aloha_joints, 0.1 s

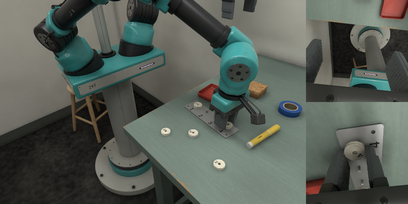R joints -26 66 74 -19 55 40, 690 63 822, -9 0 -100, 0 -100 0, 27. L joints -9 17 114 -24 56 24, 525 279 1062, 0 0 -100, 0 -100 0, 94. Camera 999 -349 1258, -71 40 -58, 55 83 -9
[-0.162, 0.291, 1.982, -0.422, 0.971, 0.420, 1.00, -0.449, 1.156, 1.294, -0.339, 0.962, 0.698, 0.28]

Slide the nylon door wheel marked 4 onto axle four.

[-0.162, 0.291, 1.982, -0.422, 0.971, 0.420, 1.00, -0.448, 1.160, 1.294, -0.340, 0.957, 0.699, 0.00]
